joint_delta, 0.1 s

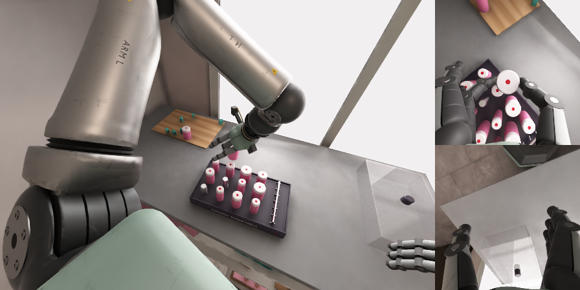R joints 129 48 -124 122 -74 20 69, 453 -253 149, 0 0 -100, 0 100 0, 126, tips 0 -75 145, 23 74 147, 0 74 147, -23 74 147. L joints 136 23 -137 125 -76 6 -32, 490 291 165, 23 48 -85, 89 -45 -1, 33, tips 0 27 145, 23 -78 145, 0 -24 146, -23 -84 143. Torso joints 639. Base. Head 40 44. Camera 117 52 590, 55 47 -69, 65 -76 0

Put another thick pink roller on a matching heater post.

L533465517587519542610485t500479492i500499500m500532486r500495496
